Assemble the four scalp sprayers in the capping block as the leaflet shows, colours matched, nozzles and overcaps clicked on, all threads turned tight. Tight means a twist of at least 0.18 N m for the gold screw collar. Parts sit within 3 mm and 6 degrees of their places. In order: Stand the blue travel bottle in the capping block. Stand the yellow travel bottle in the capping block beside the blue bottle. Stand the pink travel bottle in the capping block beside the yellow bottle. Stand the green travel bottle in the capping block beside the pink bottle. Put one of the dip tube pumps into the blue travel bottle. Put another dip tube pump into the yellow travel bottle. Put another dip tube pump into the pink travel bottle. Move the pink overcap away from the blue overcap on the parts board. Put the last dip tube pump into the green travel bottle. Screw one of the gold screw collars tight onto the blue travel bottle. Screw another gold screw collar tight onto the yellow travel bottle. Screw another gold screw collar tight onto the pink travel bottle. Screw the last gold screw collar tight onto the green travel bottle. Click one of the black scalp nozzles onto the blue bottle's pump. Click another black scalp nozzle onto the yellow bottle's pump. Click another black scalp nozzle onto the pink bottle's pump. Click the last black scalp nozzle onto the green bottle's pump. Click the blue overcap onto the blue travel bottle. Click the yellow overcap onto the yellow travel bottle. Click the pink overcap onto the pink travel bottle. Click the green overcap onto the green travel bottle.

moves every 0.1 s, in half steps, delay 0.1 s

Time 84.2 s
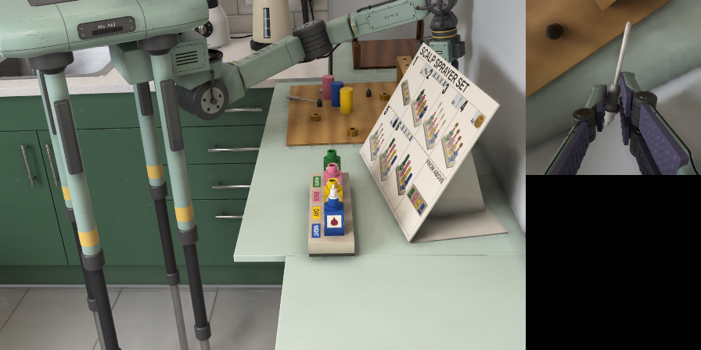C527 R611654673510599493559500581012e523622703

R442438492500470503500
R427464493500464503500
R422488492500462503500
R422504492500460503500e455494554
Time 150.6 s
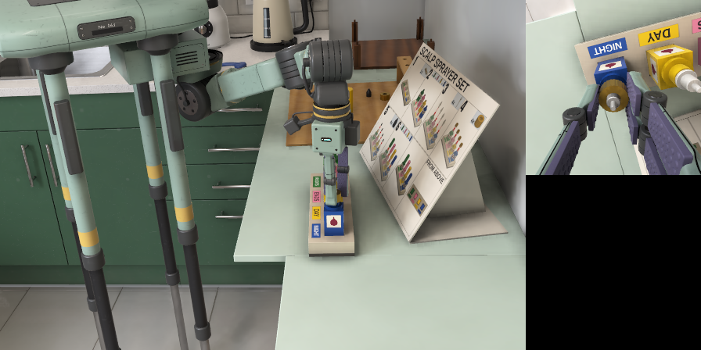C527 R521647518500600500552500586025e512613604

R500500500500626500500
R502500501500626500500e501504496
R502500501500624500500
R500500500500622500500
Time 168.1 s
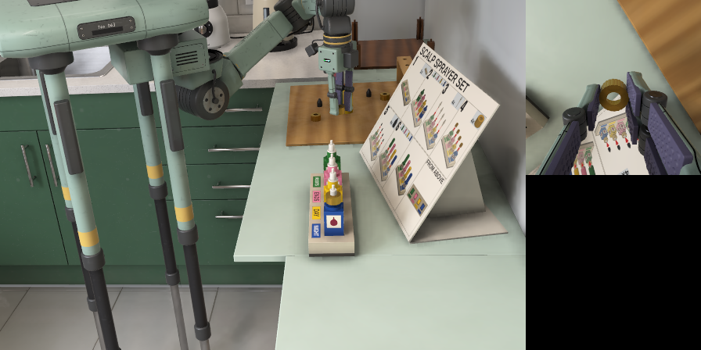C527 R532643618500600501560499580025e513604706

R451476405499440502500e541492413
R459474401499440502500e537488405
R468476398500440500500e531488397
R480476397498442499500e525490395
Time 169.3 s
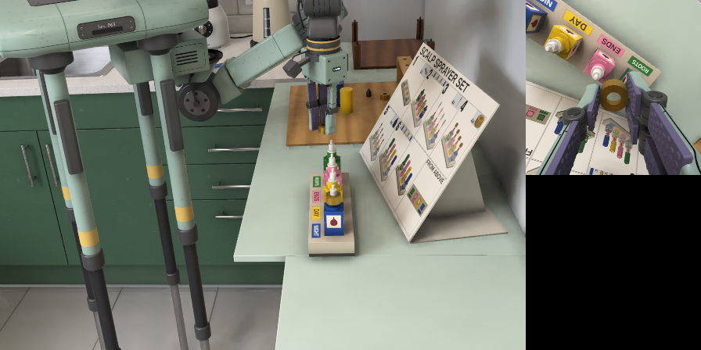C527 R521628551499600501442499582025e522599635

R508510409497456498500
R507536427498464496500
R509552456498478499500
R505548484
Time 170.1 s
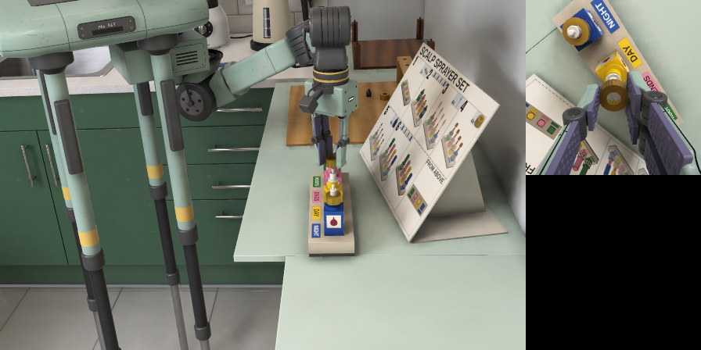C527 R522637535500600500423500564025e519604621

R502512501e501498506
R500524500
R500534500
R500534500
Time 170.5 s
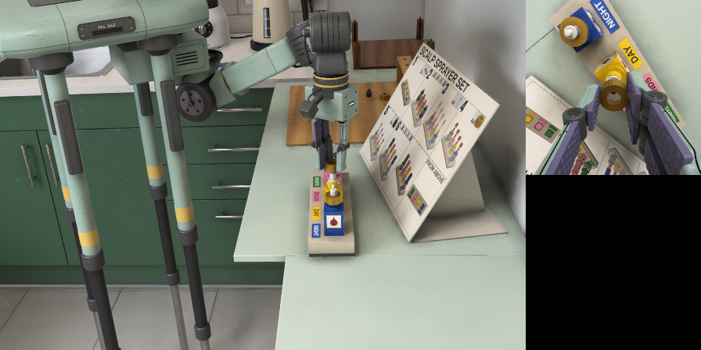C527 R522640535500600500423500564025e519604622

R502530501
R500520500500508500500
R500510500500544500500
R500504500500584500500e506512499
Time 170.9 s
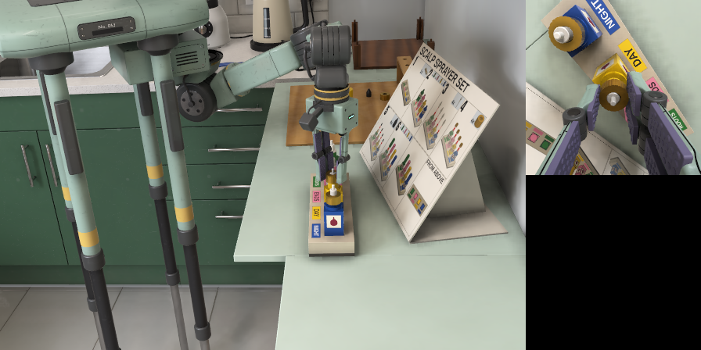C527 R523645535500600500427500568025e521607623

R500504500500604500500
R500504500500610500500
R500504500500610500500e507518495
R500504500500612500500
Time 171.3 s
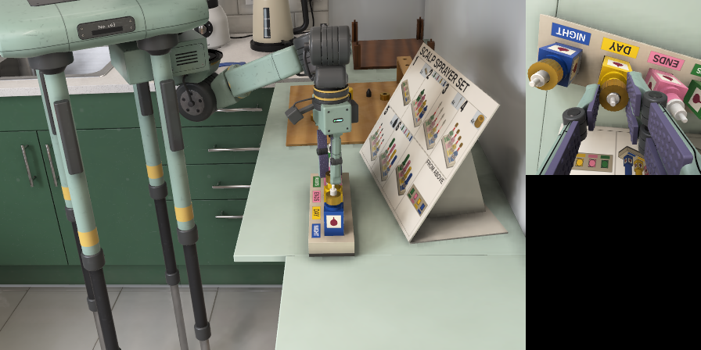C527 R522645535500600500501500600025e523611622

R500504500500610500500e504514495
R500504500500612500500
R503504500500610500500e504514495
R503504500500610500500
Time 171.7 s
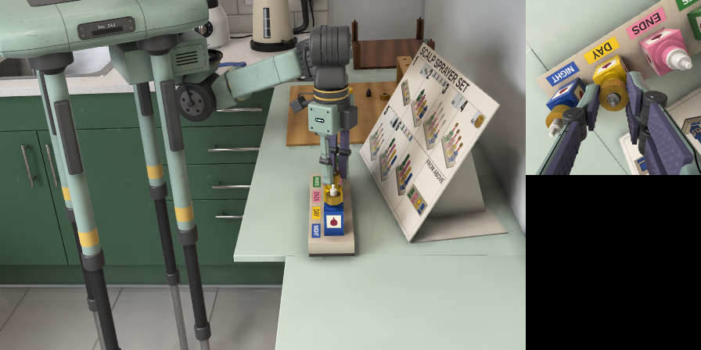C527 R522645535499600500572501570025e523614621

R502504501500612500500
R500504500500610497500e502510497
R500504500500610497500
R501504498500612500500e500502500
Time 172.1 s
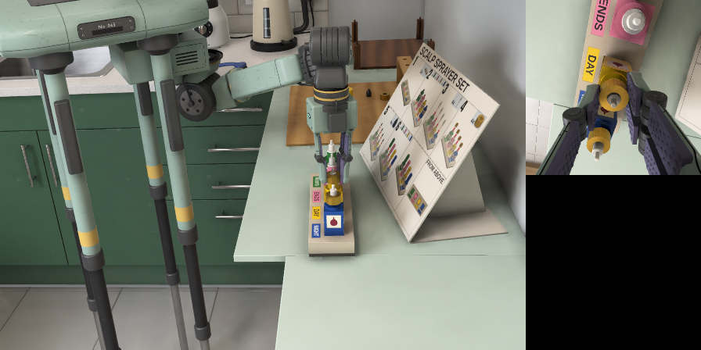C527 R522645535500600500600500508025e524616620

R503504500500612500500e499490504
R503504500500610500500
R502504501498612499500e503504502
R501504498498610499500
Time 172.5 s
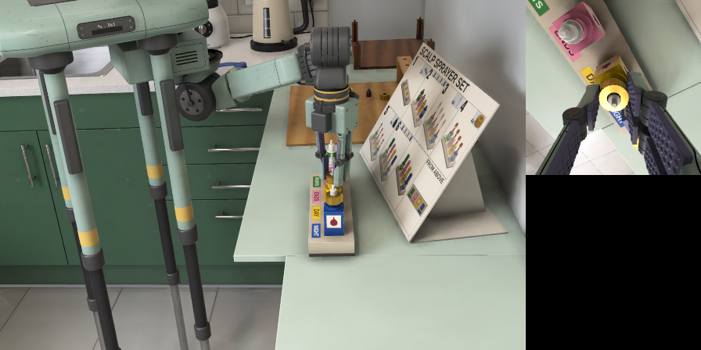C527 R522646535499600500575501434025e524616620

R501504498498610499500e500498503
R501504498500610500500e498488506
R501504498500610500500
R501504498498610499500e504510498
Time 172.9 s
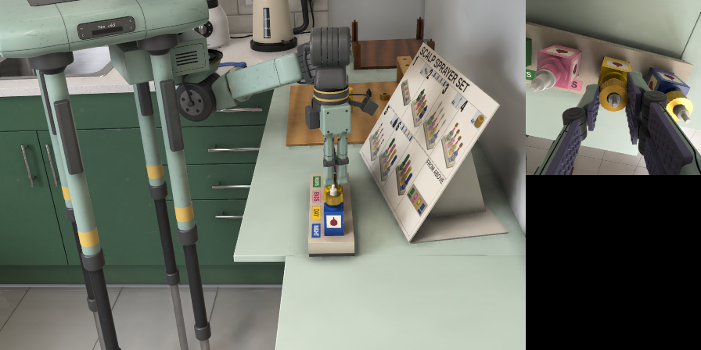C527 R522646535500600500497500400025e524616620

R500504500498612499500
R500504500500610500500e500498503
R501504498500610500500e498488506
R501504498500602500500
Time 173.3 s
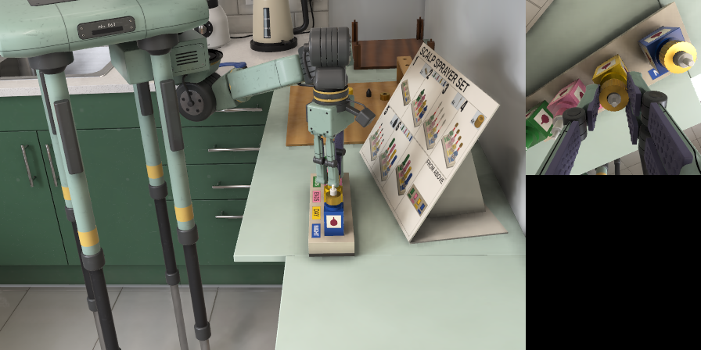C527 R522646535500600500433500426025e524617620

R500504500500566500500
R500504500500528500500
hold
hold
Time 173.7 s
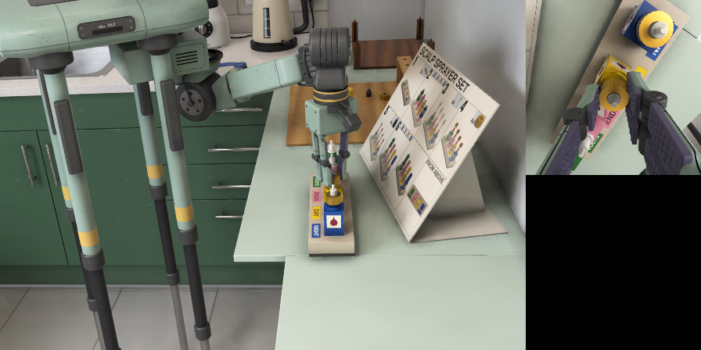C527 R522646535500600500409500458025e524617620

R500504500500498500511
hold
hold
hold
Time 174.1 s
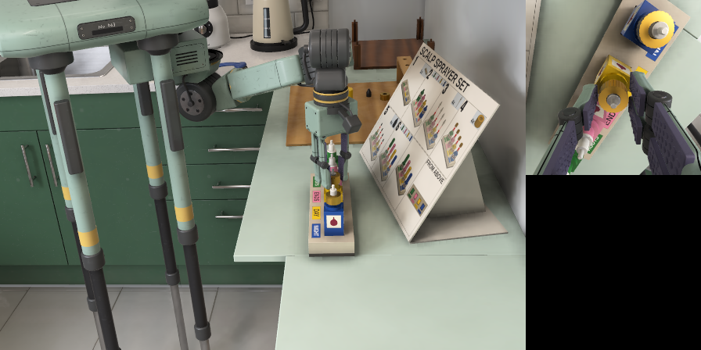C527 R522646535500600500410500457037e524617620

R500498500500492500500e498490506
R500500500500452500500e498488506
R502500501500406500500
R500500500499380502500e498488506
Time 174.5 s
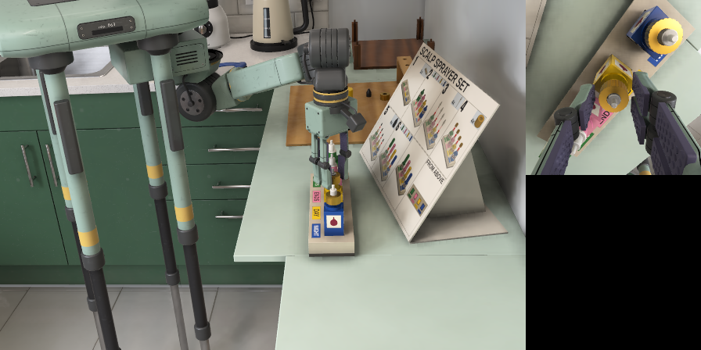C527 R522646535500600500422500437037e524615621

R501500498500376500500
R500498500500374500500e495482506
R500500500500378500500
R500500500500376500500e494480508
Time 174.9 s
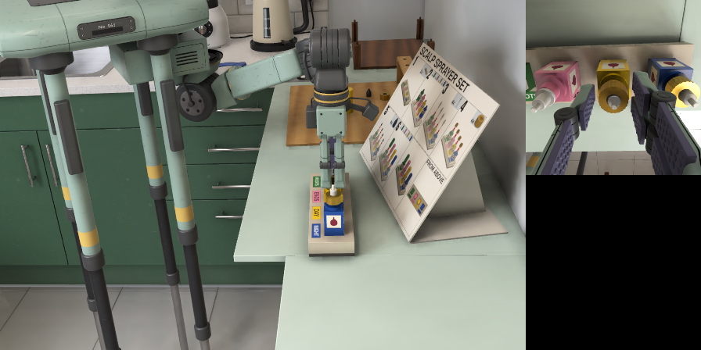C527 R523646535500600500500500400037e523613621

R500500500500376500500
R500500500500376500500e492478507
R500500500500376500500
R500500500500376500500e492478507
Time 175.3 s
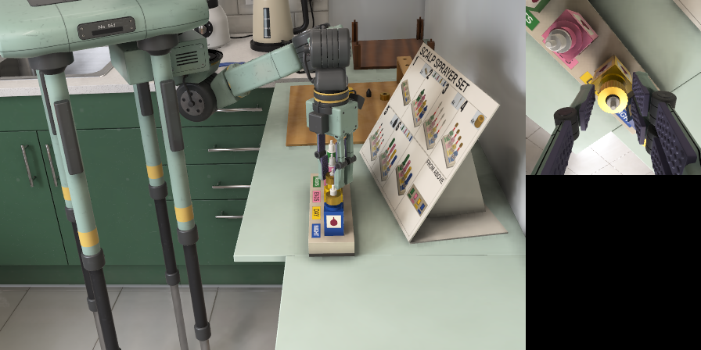C527 R523646535500600500584500446037e521608623

R500500500499374502500
R500500500499376502500e500498503
R500500500500374500500
R500500500500376500500e500502497
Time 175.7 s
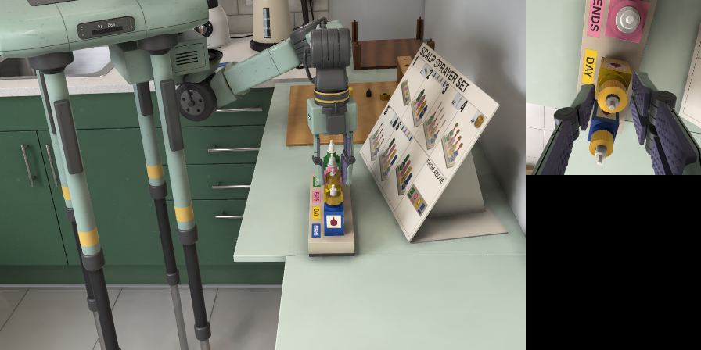C527 R523646535500600500598500522037e521606624

R500498500500374500500
R500500500500374500500
R500500500500374500500e501500498
R500500500500374500500
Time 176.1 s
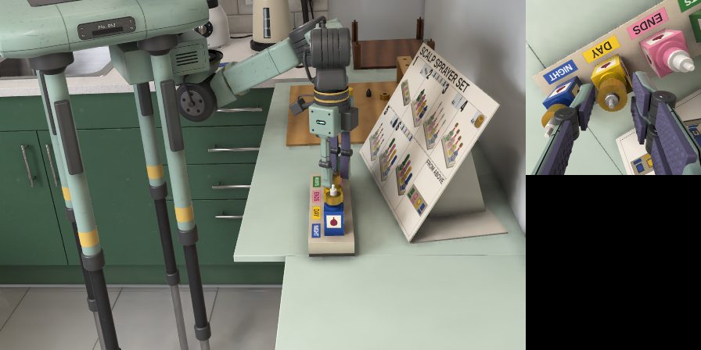C527 R523646535500600500533500595037e521605623

R500500500500376500500
R500500500500376500500e500504500
R500500500499382502463
R500502500499424502500
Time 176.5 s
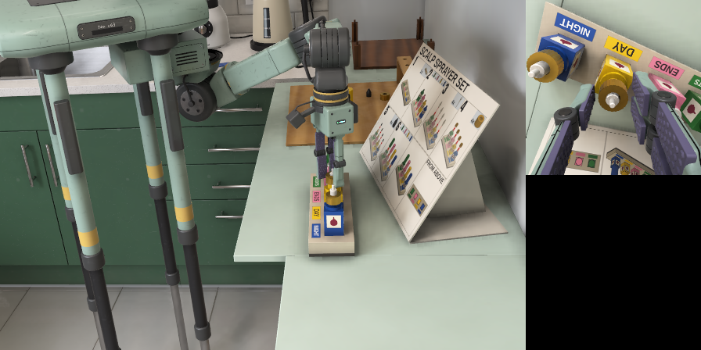C527 R523646535500600500448500586036e521606623

R500500500500472500500
hold
hold
R500500500500500500500
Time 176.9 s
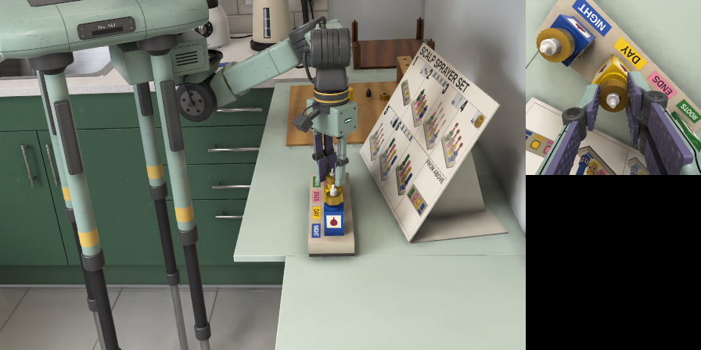C527 R523646535500600500438500578026e521606624

hold
hold
R500500500500508500500
R500500500500550500500
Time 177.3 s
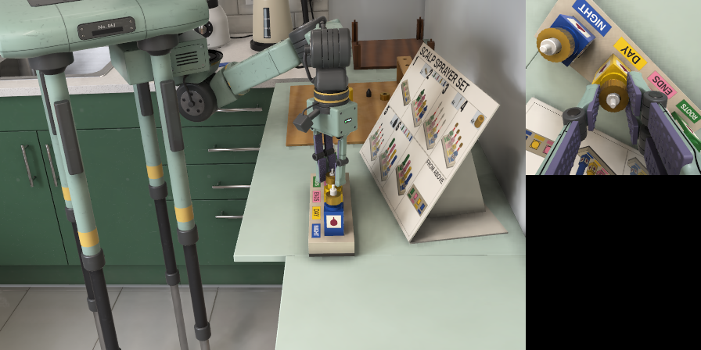C527 R523646535500600500438500579026e521606624

R500500500500596500500e507514498
R500500500500618500500
R500500500500624500500e507518495
R500500500500624500500
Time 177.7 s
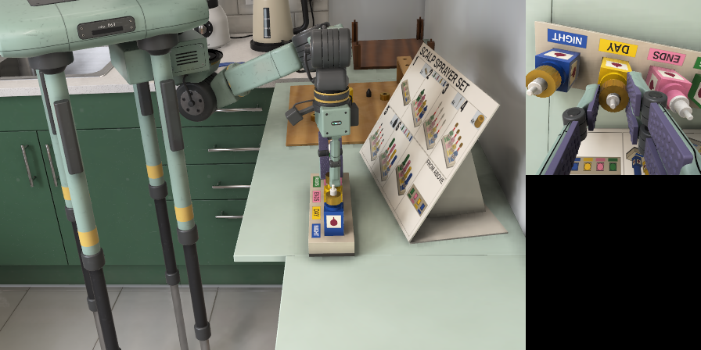C527 R523646535500600500500500600025e522608623

R500500500500626500500e505518497
R500500500498622499500
R500500500498624499500e505514494
R500500500501624498500
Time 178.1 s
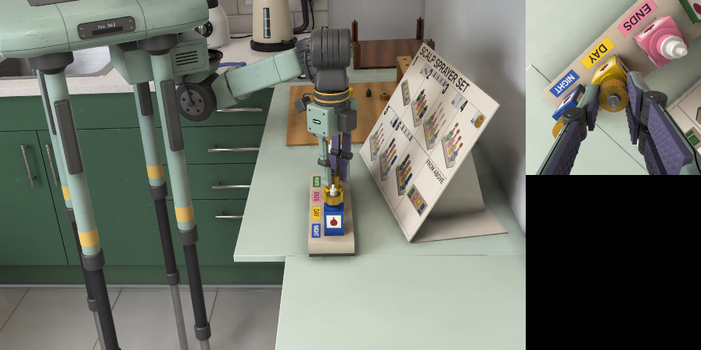C527 R523647535499600499579501562025e523612622

R500500500501624498500e502512494
R500502500500626500500
R502500501500624500500e502512497
R502500501500624500500
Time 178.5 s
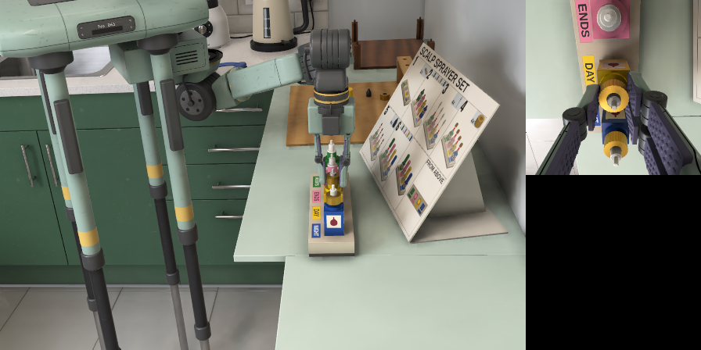C527 R522647535499600500597501477025e524616620

R500500500498624499500e500498503
R500500500498624499500e498488506
R500500500498624499500
R503500500500624500500e501506496
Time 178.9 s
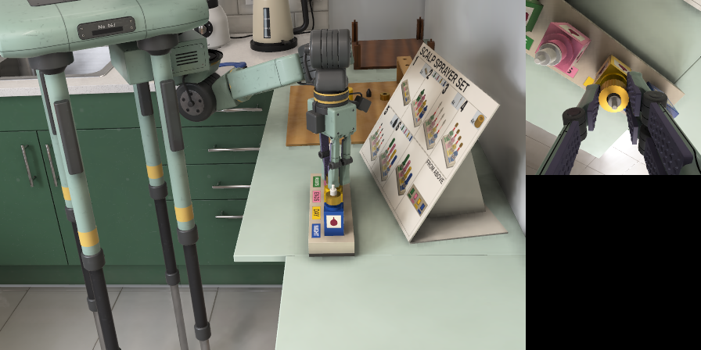C527 R522647536500600500532500405025e524617621

R501502498500624500500
R500500500498624499500e499490504
R500500500498624499500e498488506
R500500500498624499500
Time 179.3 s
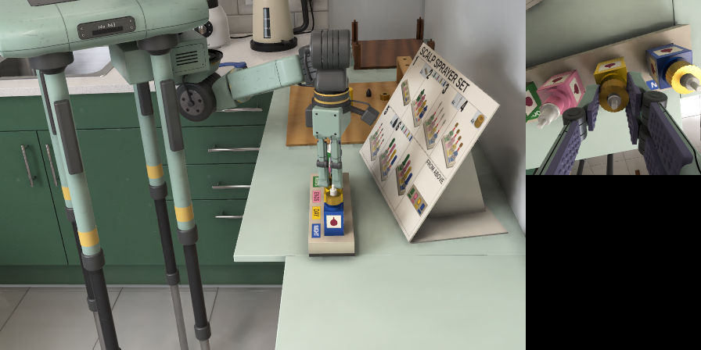C527 R523647535500600500446500416025e524616621

R500502500500616500500e502510497
R500500500500576500500
R500500500500528500500
hold
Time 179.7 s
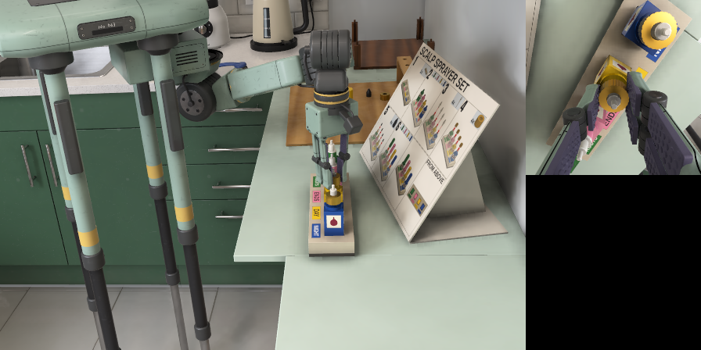C527 R523647535500600500410500457025e524617620

hold
R500500500500500500511
hold
hold
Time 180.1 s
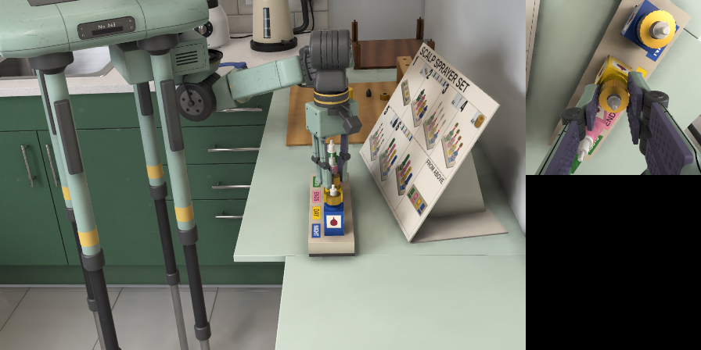C527 R523647535500600500410500457034e524617620

hold
R500500500500492500500
R500500500500450500500
R500500500500404500500e498490503
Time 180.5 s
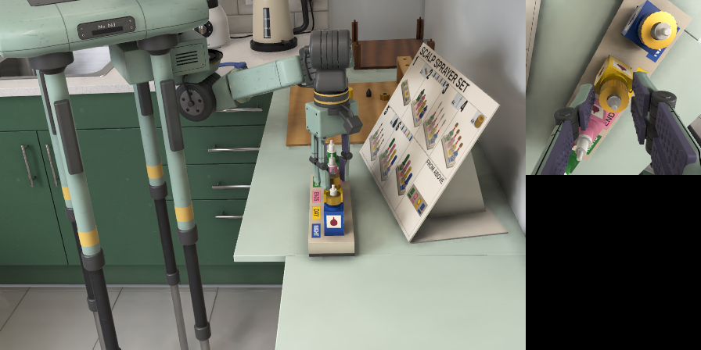C527 R523647535500600500416500445037e524617620

R500500500500380500500
R500500500500374500500e496482505
R500500500500374500500
R500500500500376500500e496482505
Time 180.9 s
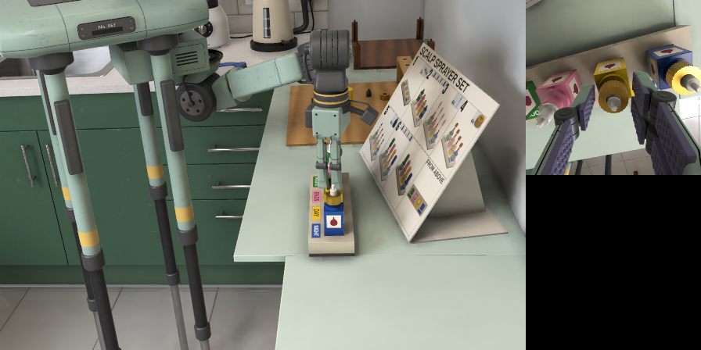C527 R523647535500600500489500401037e524614621

R500500500500378500500
R500500500500376500500e495482506
R500500500500374500500
R500498500500374500500e492478507
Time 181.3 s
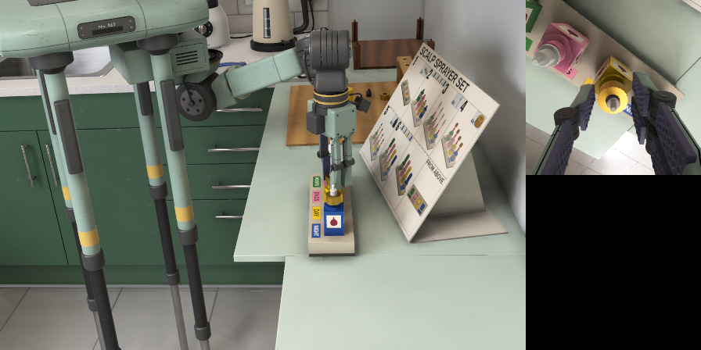C527 R523647535500600500570500429037e523611622

R500500500499374502500
R500500500499374502500e492478507
R500500500500376500500
R500498500500374500500
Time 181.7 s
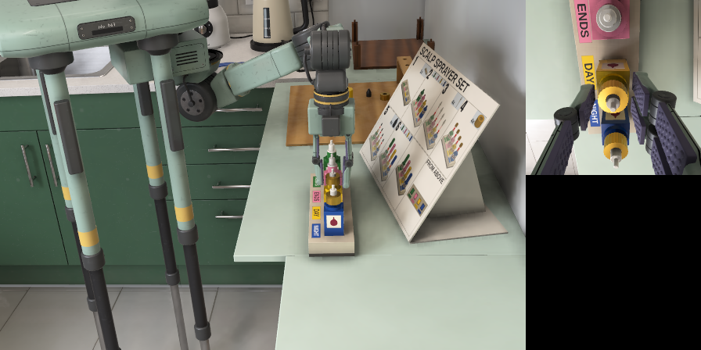C527 R523647535500600500600500500037e522608623

R500500500500376500500
R502500501500374500500
R500500500500374500500e501504498
R500500500500376500500
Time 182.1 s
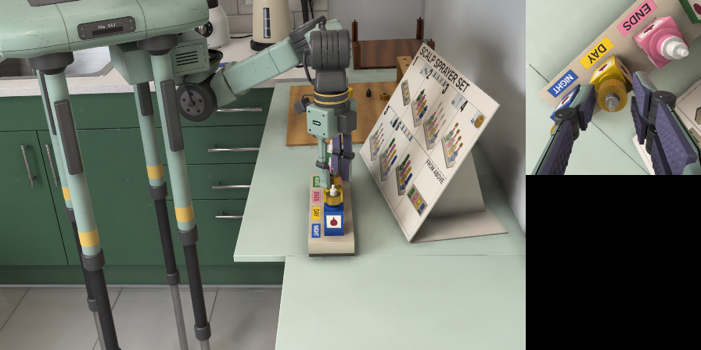C527 R523647535500600500552500585037e521606624

R500502500499378502500
R500500500500374500500e502502501
R500498500500374500500
R500500500500384500463
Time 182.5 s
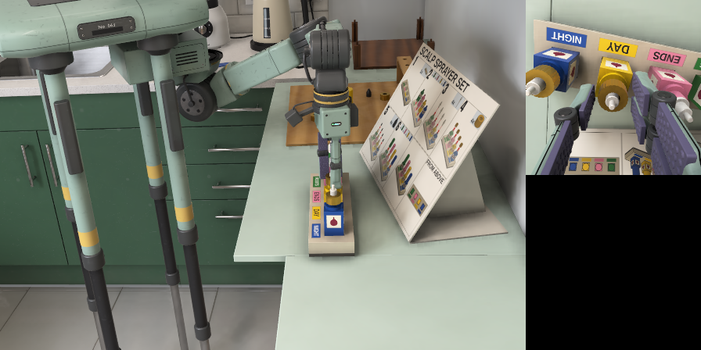C527 R523647535500600500467500594037e521606623

R500500500500426500500
R500500500500470500500e503506500
hold
hold
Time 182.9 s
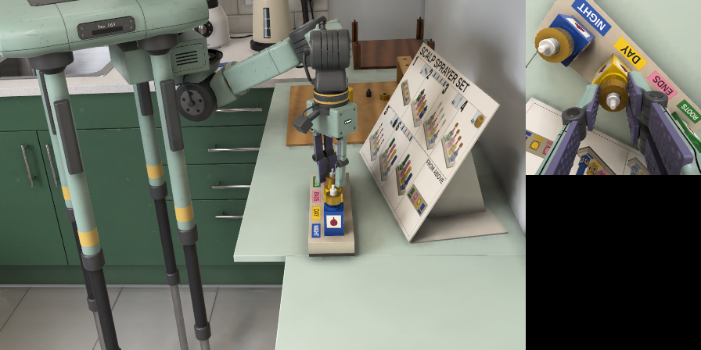C527 R523647535500600500438500578026e521606623

R500500500500500500500
hold
hold
R500500500500508500500
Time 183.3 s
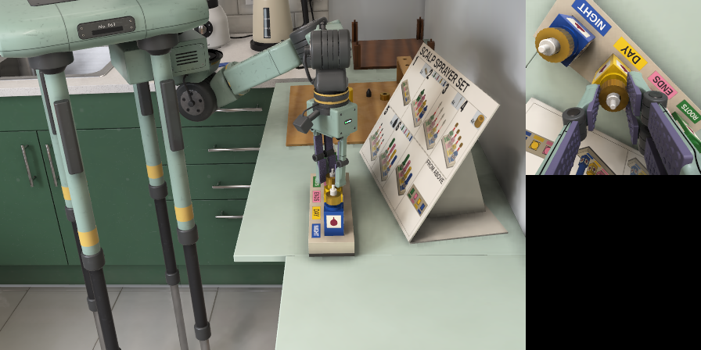C527 R523647535500600500438500578026e521606623

R500500500500550500500
R500500500500596500500e507516498
R500502500500618500500
R500500500500624500500e507518495
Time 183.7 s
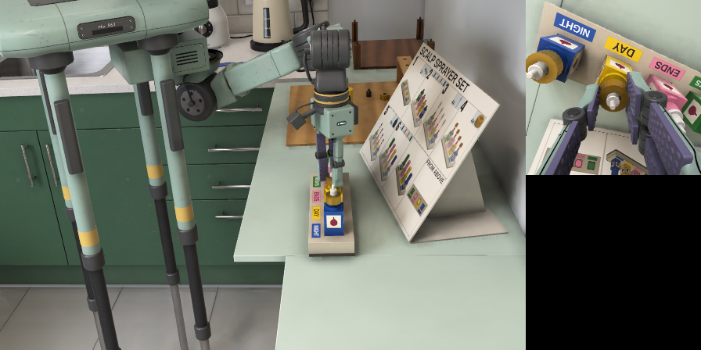C527 R523647535500600500490500599026e522609623

R500500500500624500500
R500502500500624500500e505518494
R500502500500626500500
R500502500500624500500e504514495
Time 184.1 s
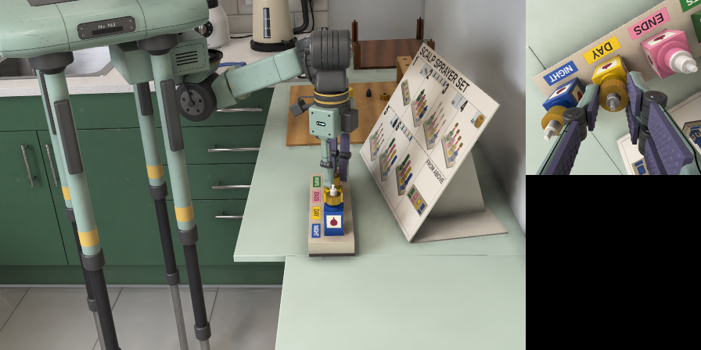C527 R523647535500600500563501578025e523612622

R500502500500624500500
R500502500501626498500
R500502500501626498500e502514494
R502502501500626500500
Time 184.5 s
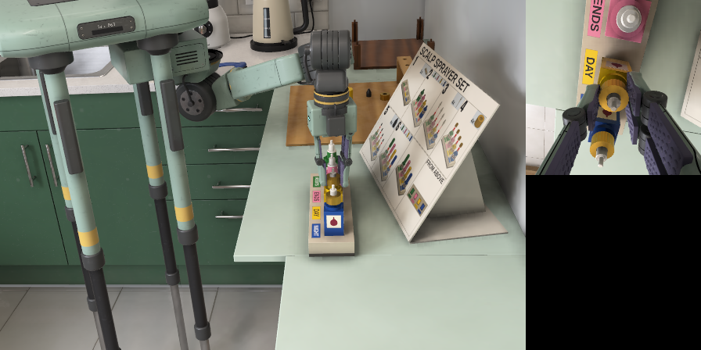C527 R522647535500600500599500488025e524616620

R502502501500626500500e503510500
R502502501498624499500e499492504
R502502501498626499500e499490507
R502502501498624499500
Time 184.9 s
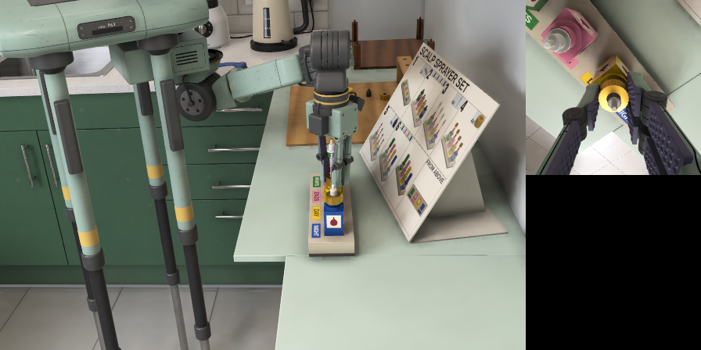C527 R522647535499600500553500415025e524616621

R501502498501626498500e500506497
R501502498501624498500e497496500
R501502498498626499500e499490502
R502502501498624499500
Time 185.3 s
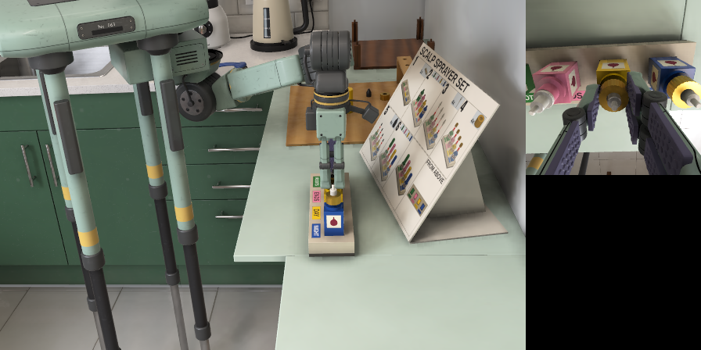C527 R522647535499600500465500406025e524616620

R502502501498622499500e503506500
R501502498500616500500
R501500498500574500500
hold
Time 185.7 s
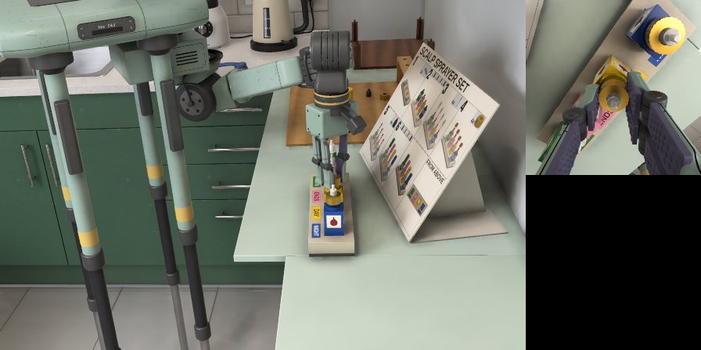C527 R523647535499600500412500453025e525618620

hold
hold
R500500500500500500511
hold
hold
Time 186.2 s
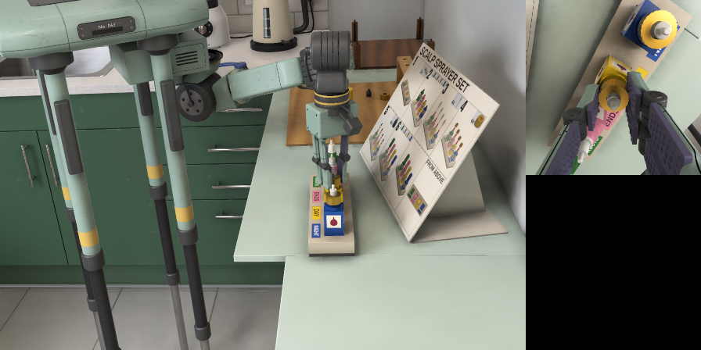C527 R523647535499600500410500457028e525619620

hold
hold
hold
R500500500500474500500
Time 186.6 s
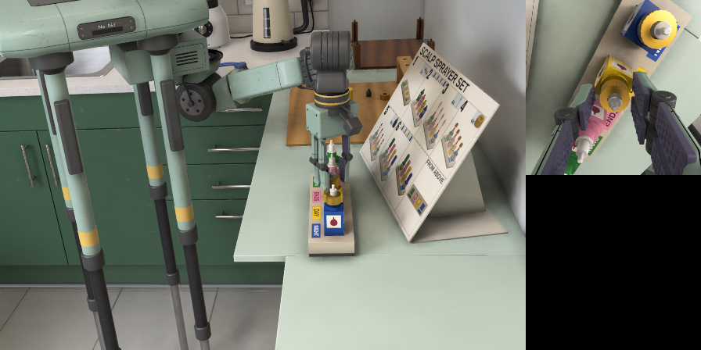C527 R523647535499600500410500457037e525619620

R500500500500426500500e499490504
R500500500500388500500
R500500500500376500500e497482508
R500500500500374500500
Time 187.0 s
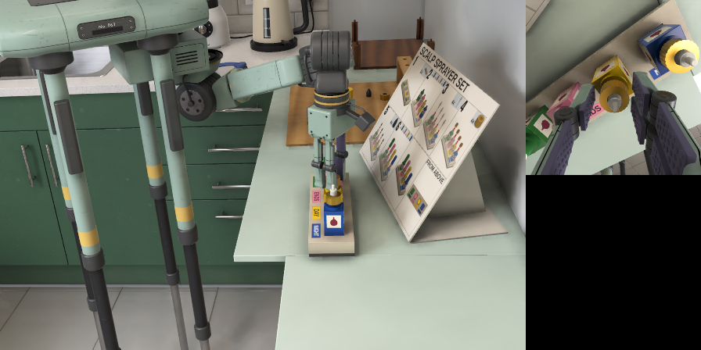C527 R522648535499600500446500416037e524617620

R500500500500374500500e497482508
R500500500500374500500
R500500500500374500500e495478503
R500500500500374500500
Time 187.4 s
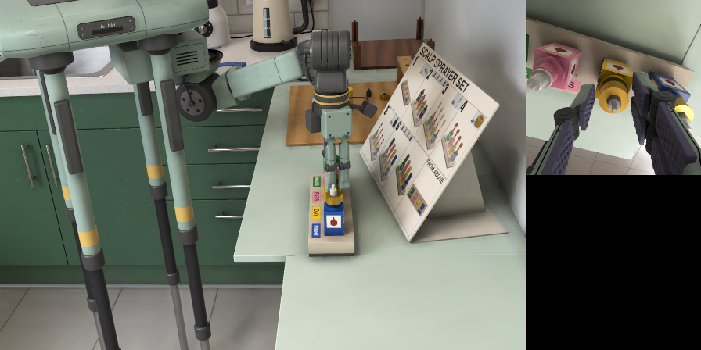C527 R523648535500600500533500405037e524614622

R500500500500376500500e493480505
R500500500500374500500
R500500500502374501500e492480504
R500498500500376500500
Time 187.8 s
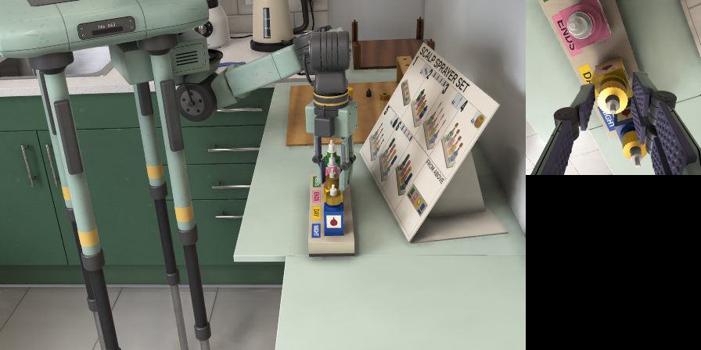C527 R523648535500600500598500478037e522609623

R500500500500376500500e491478508
R500500500500374500500
R500500500499376502500e500500503
R500500500500374500500
